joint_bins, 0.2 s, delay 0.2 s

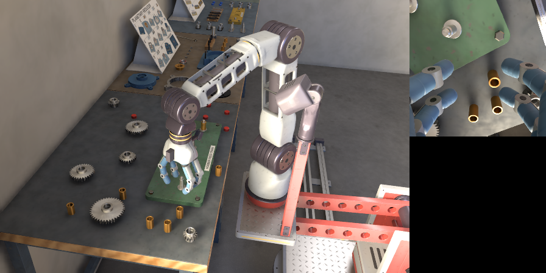R joints -50 2 108 0 70 -103, 591 319 96, 0 -1 -100, -89 46 -1, 51, tips 18 -33 147, 18 33 147, -18 33 147, -18 -33 147. Torso joints 185. Base. Camera 403 1161 826, 12 -82 -55, -99 -17 3

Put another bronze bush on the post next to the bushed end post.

125 136 128 130 121 125 103 128 128 128 128 128 128 128 128 128 128 128 128 128 128 128 128
